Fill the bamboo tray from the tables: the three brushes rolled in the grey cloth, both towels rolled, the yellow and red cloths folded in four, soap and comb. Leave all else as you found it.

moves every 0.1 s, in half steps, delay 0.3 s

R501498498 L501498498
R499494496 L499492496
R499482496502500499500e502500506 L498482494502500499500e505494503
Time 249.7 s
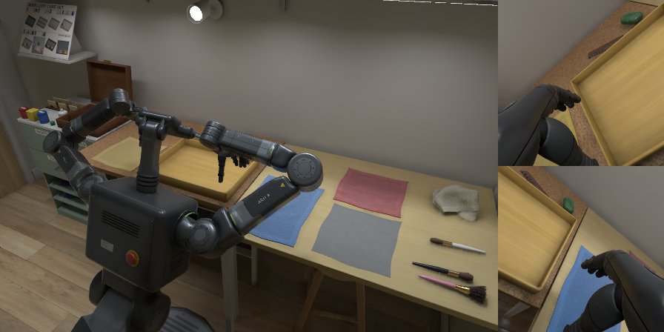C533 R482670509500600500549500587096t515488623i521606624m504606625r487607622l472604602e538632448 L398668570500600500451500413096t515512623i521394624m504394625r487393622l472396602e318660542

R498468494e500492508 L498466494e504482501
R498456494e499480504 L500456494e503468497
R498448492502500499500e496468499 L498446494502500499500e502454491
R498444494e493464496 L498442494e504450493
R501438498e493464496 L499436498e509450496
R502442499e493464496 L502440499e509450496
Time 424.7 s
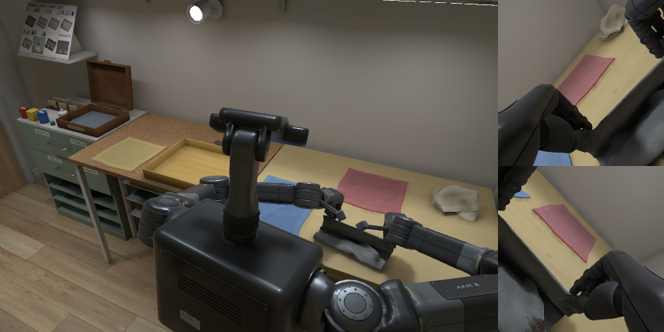C533 R607693446516596523528473592000t515539625i523551626m504549626r488547622l472549610e623626344 L568689469515596524428527436000t515461625i522451625m503452625r487453622l472451609e471665472

R483500475507502494500 L485506481507504496500
R484500477507502496500 L485506483507502496500
R486506479509502496500 L485510483509502496500
R487512481509502494500 L488516485509502494500
R487514481509500494500 L488518485509502494500
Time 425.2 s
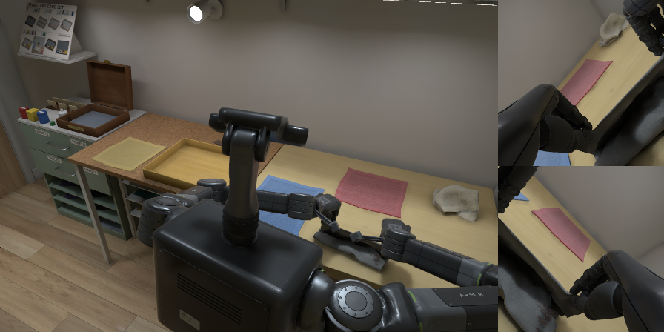C533 R603693440520593530529465589000t515539625i523551626m504549626r488547622l472549610e623631338 L565691464520593530428535440000t515461625i522451625m503452625r487453622l472451609e468668472

R487514483507500494500 L488516485509500494500
R487514483507502494500 L488518485509500494500
R487514483509502494500e499514498 L488518485509502494500e491510496
R485514481509500494500 L488518487509502496500
R487514483509500494500 L488516487509502496500
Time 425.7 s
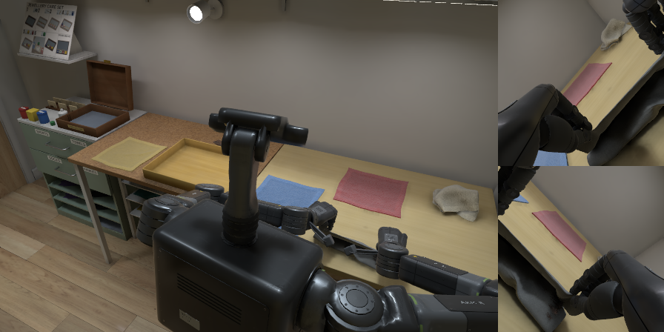C533 R601696436525590535528458586000t515539625i523551626m504549626r488547622l472549610e623635336 L563695461525590536429542443000t515461625i522451625m503452625r487453622l472451609e466672471

R488516485507502496500 L489518488507500494500
R491516488505502497500 L491518490505502495500
R491516490505500497500 L492518494505502497500
R492516492505500495500 L492520494505502497500
R492516492505502495500 L494520493505500497500
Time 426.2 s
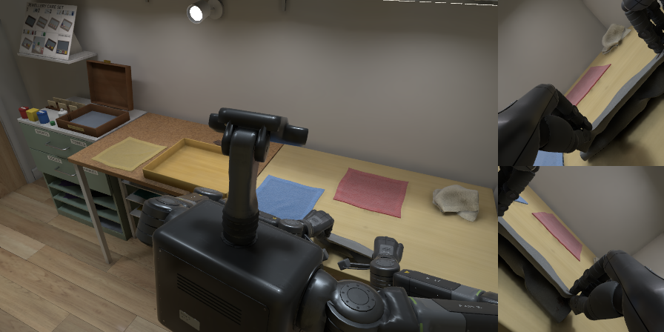C533 R598700433529586541528451583000t515539625i523551626m504549626r488547622l472549610e623640335 L561700458529586542431549447000t515461625i522452625m503452625r487453622l472451609e464675469

R492516492505502497500 L494518493505502497500
R493516489505502497500 L494518493505502497500
R493514489505500497500 L492516494505502497500
R494510493 L495512495
hold
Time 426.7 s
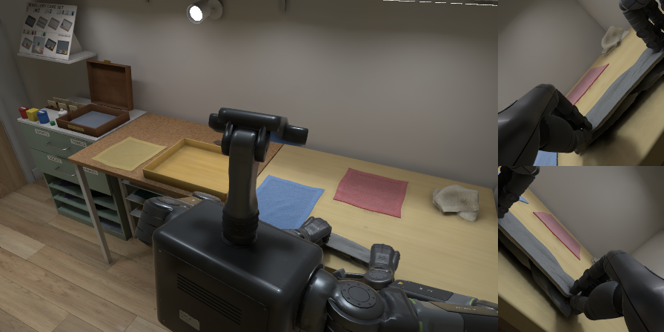C533 R597705431533583545527447580000t515539625i523551626m504549626r488547622l472549610e623644336 L560705457532583545432553450000t515461625i522451625m503452625r487453622l472451609e462679467

R498500501
hold
hold
hold
hold
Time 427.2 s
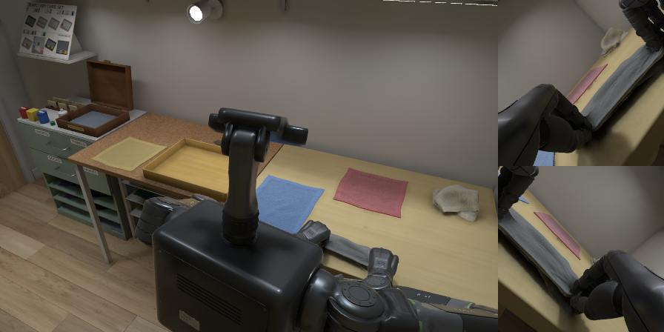C533 R596707430534582546526445579000t515539625i523551626m504549626r488547622l472549610e622646336 L560707456534582546432555452000t515461625i522451625m503452625r487453622l472451609e460681466

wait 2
Rt502518493i497491496m500495497r500502500l500501500 Lt502481493i498509497m501503498r500499500l500499500
Rt501507497i498499499m500503499r499508500l499506500 Lt501492496i499498500m501496499r500493500l499494500
Rt500496499i499512501m500512500r500512501l499512500 Lt501505499i499491500m500488500r500489500l499487501
Rt500491500i500514501m501513500r500514500l500514500 Lt500510499i499487499m500486500r500486500l500485500
Rt500489500i500512499m500512500r500511500l500509500 Lt501512500i499488499m500488501r500489500l501490500
Rt500493501m500506500l500507500 Lt500508500i500492500m500494500l501494499
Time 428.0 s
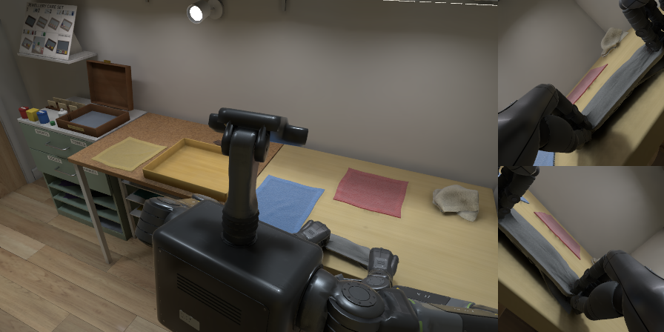C533 R596707430534582546526445579000t515540625i521553626m504551625r487551622l472552609e622646336 L560707456534582546432555452000t515460625i522448626m504449625r487450622l472448609e460681467

Ri500500499m500502500l501504500 Lt500502500m500498500
hold
Li500501500
hold
Rt500500499
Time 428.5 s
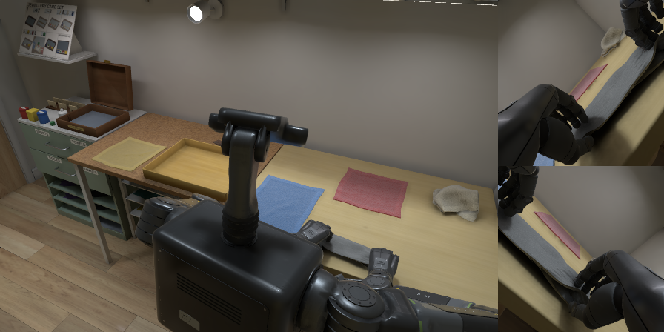C533 R596707430534582546526445579020t515530625i521565625m504564625r487564622l472565610e622646336 L560707456534582546432555452019t515471624i521436625m504436625r487437622l473435609e460680467

hold
hold
R498498501491500506500 L496498501491500504500
R501500502482502511500 L497498503482500511500e504484509
R501498502477500514500 L496498507477500516500
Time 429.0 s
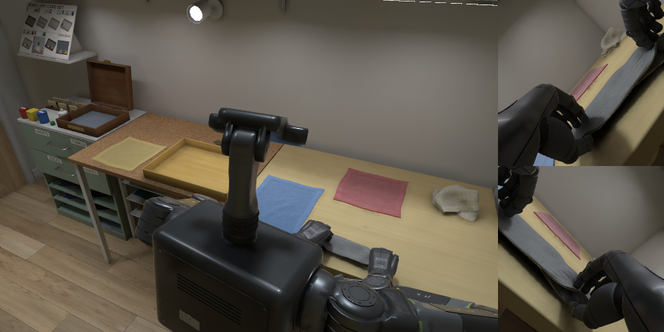C533 R596707430534582546526445579018t515530624i521564625m504564625r487564622l473566609e622646336 L560707456534582546432555452018t515470624i521437625m504436625r487436622l472434609e460680467

R499500502477500516500e504468507 L495500505477500516500i500499500r500501500l500502500
R498500499477500516500 L494500502477500516500t501495499i500501500m500501500r500505500l500505500
R497500497477500516500 L495498497477500516500t501491498i500504499m500502499
R497502495477500516500 L495502495477500516500t501490498i500505499
R497500497477500516500 L497502495477498516500m500501500
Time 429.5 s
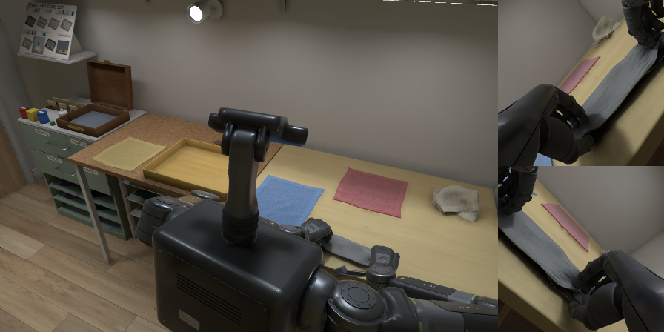C533 R596708430524591533531461586019t515530624i521563625m504564625r487564622l473566609e623640337 L559708457524591533427540444018t515470624i521437625m504436625r487437622l472435609e461677469

R497500497477500514500 L497502495477500514500t500499500i500501500r500501500l500501500
R497500497477500514500 L497502495477500516500t499504501i500499500r500501500l500502500
R497502495475500517500 L495504495475500517500i500499501r500502500e514484507
R497502495474500519500e499468519 L497500495474500519500
R496502493472500520500 L497502495472500520500t500502501i500499501m500499501
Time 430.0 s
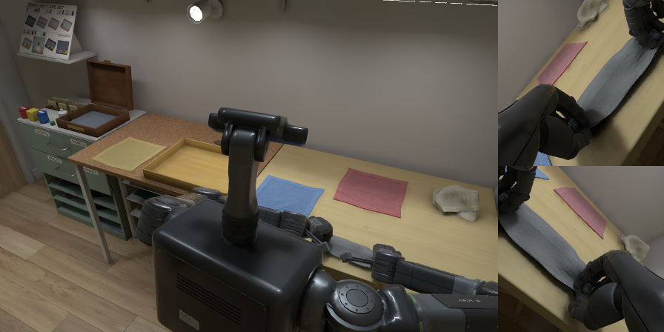C533 R595709428511598514535482592019t515530624i521563625m504564625r487564622l473566609e623635339 L558708455511598515423518439005t516460622i521441624m504440624r487442622l472439609e464674470

R494500493472500520500 L496504493472500520500t500502501l500501500
R491502490481500513500 L491506490481500513500
R489500488 L489506488m500498502r500501500l500501500
R488500485 L488504485l500501500
R487500483 L487498483t500504500i500497500m500497500r500493500l500493500
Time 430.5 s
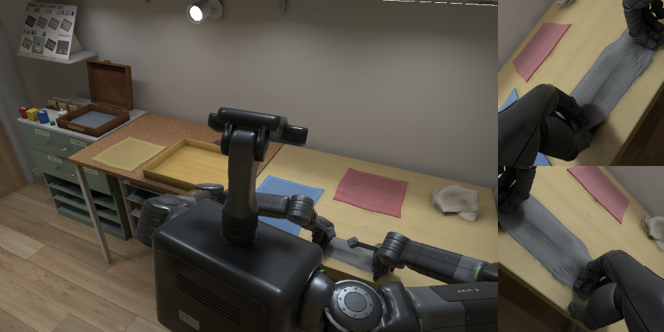C533 R594709426497600495536506593018t515530624i521563625m504563625r487564622l473566609e623629342 L557709453497600495422494438009t515465624i521440625m504442623r487443622l472441609e467671471

R487500483 L487498483m500496500
R489500482 L488498485r500493500l500493500
R487500483 L487498483m500499500
R490500484 L490498484
R491500490 L493500489
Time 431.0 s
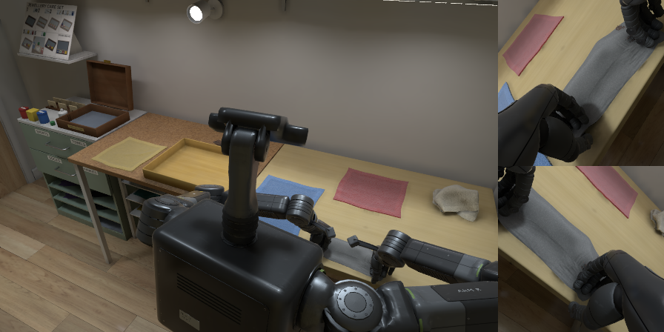C533 R592709423494599491536510593018t515530624i521564625m504563625r487564622l473566609e623629341 L554710449494599491422490438016t515468624i521438625m504437625r487439622l472437609e466672470

hold
Rm499500500 L498498499
Ri499499500
R498500499
hold
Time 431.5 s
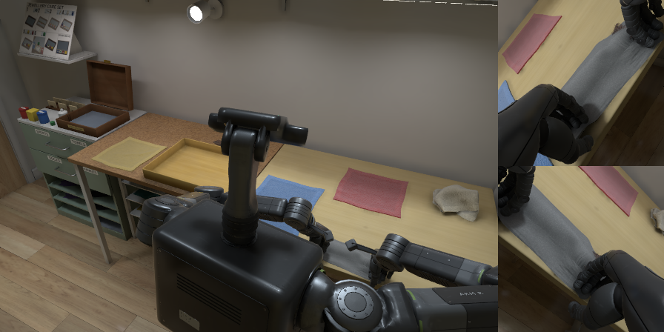C533 R590710420494599491536510593018t515530624i521564625m504563625r487564622l473566609e623629339 L553710446494599491422490438018t515469624i521437625m504436625r487436622l472434609e466673470

R498494499m500500501 L498492499
R498484499 L498482499
R498468501i501500500e499480496 L498468501
R501454504m501500500 L499456504
R501458504 L499458504
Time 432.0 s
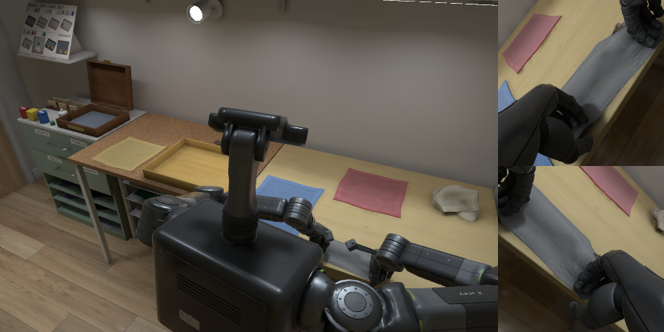C533 R590709420494599491536510593018t515530624i520563625m503563625r487564622l473566609e623629339 L553709446494599491422490438018t515469624i521437625m504436625r487436622l472434609e466673470

R499476502
L498492501
hold
hold
hold
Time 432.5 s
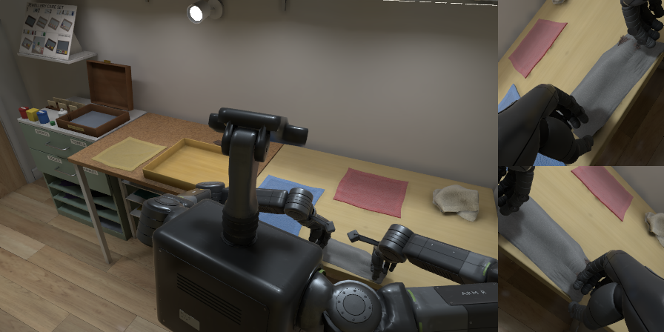C533 R591702421494599491536510593018t515530624i521563625m504563626r487564622l473566609e623625337 L553702447494599491422490438018t515469624i521437625m504436625r487436622l472434609e468670471

hold
R516490500502496499500 L505494505501494498500t500507500i500494500m500494500r500494500l500494500
R535486499502492499500 L513492509501490498500t500512500i500488500m500488500r500489500l500488500
R545482499504488499500 L518488512501488498500t500517500i500483500m500483500r500485500l500486500
R545482497504488499500 L517488510501488498500t500518500i500482500m500482500r500483500l500482500
R545482497504486499500 L518488512503488497500t500517500i500484500m500484500r500484500l501486500
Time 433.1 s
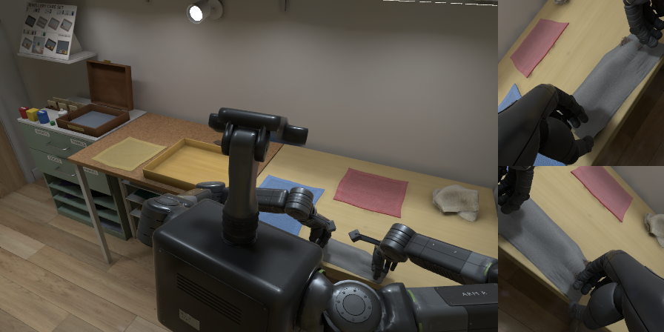C533 R593701421494599492534510593018t515530624i521563625m504563626r487564622l473566609e623625337 L554701448495600492424491436024t515472624i521434625m504434625r487433622l472431609e468670471

R545482499504488499500 L518490512503486497500r500488500
R543482499504488499500 L518490512503486497500e520490499
R541482500504488501500 L517490510501488496500l500498499
R535488501502488501500 L518494508501488498500
R528494503502490499500 L523498502501490498500
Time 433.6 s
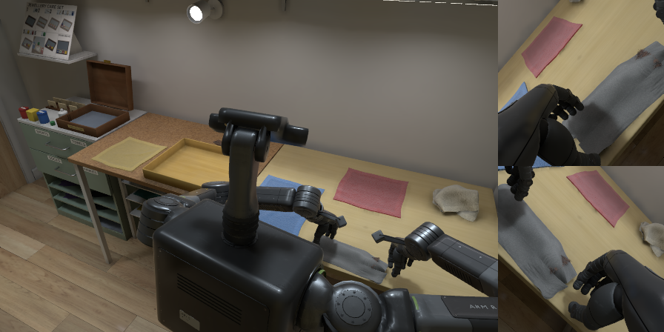C533 R605697420495600494523506597018t515530624i521563625m504563626r487564622l473566609e622625326 L559699451498600493432493427071t515496624i521410625m504410625r487410622l473410609e474669470

R524496504504492499500 L527502499503490497500
R522498505504492499500e499496498 L527502499501490498500
R522498505502492501500 L527502499501490498500
R522496505502492499500 L527502499501490498500
R522498505502492499500 L527504499503490497500
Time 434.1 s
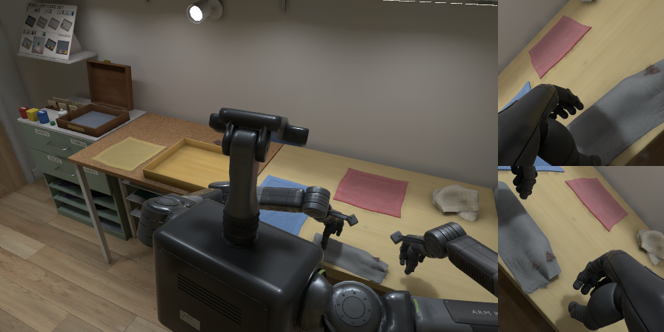C533 R613696421495600497516504599018t515530624i521563625m504563626r487564622l473566609e622626324 L565699452500600494438496422072t515497624i521410625m504410625r487409622l472408608e478668468

R522496505504492499500 L529502499503490497500
R522498505502492501500 L527502499501490498500
R522498505502492501500 L527502501501490498500
R522498505502492501500 L527502501501490498500
R520496505504492499500 L525502500501490498500
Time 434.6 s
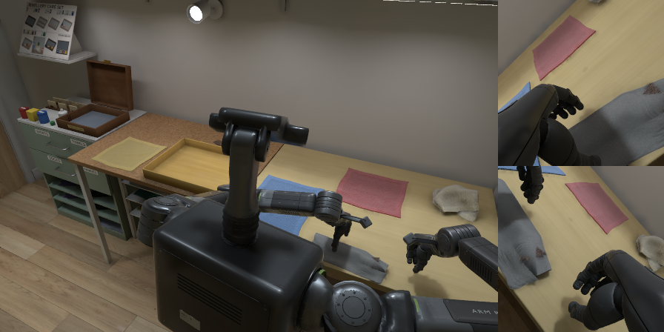C533 R620696422495600499508502600018t515530624i521563625m504563626r487564622l473566609e622625324 L573700452502600496446498416072t515497624i521410625m504410625r487409622l472408608e487668464

R513496503502494499500 L514500498501494498500
L504498499
hold
hold
hold
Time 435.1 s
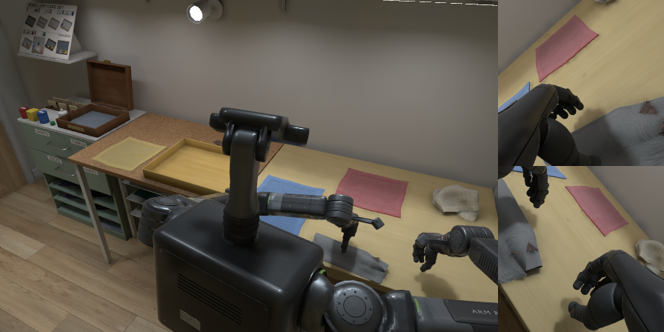C533 R624696423495600500502500600018t515530624i521563625m504563626r487564622l473566609e622626325 L579701452504600497451499413072t515497624i521410625m504410625r487409622l472408608e491668461

L502504501493502504500t500495500i500503500m500503500r500502500l500504501
L507512502486506508500t500494500i500502500m500501500r500505500
L507516504480508509500t501482500i500508500m500504500
L505516505482506509500t500498500i500501500m500501500
L503514503489504505500t500488500i500507500m500505500
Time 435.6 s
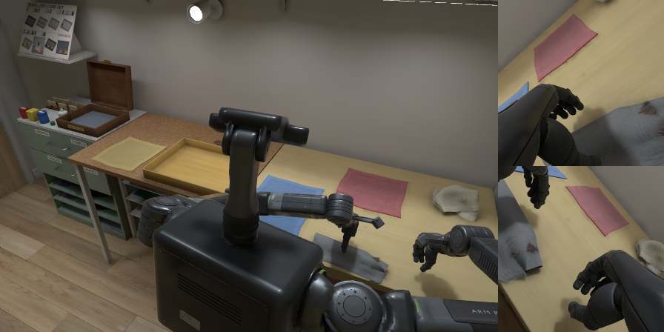C533 R624696423495600500502500600018t515530624i521563625m504563626r487564622l473566609e622626325 L579701452502600494450496413069t515495624i521411625m504411625r487410622l472410608e492668461

L500512500t499507500i500499500m500502500
L498512499
L498510499500500500500t500508500
L498510499
L498510499
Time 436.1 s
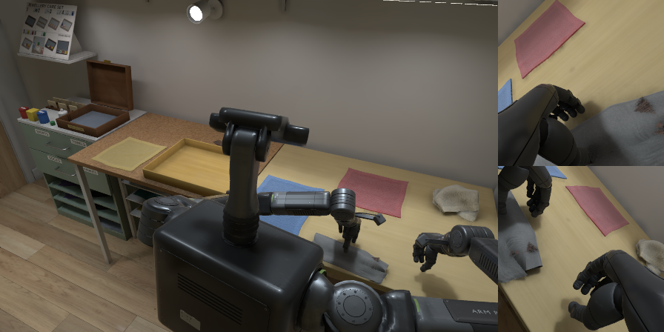C533 R624696423495600500502500600018t515530624i521563625m504563626r487564622l473566609e622626325 L580706452497599484447485416055t515486624i521417625m504415625r487414622l472412609e493668460

hold
L498502501
hold
hold
hold
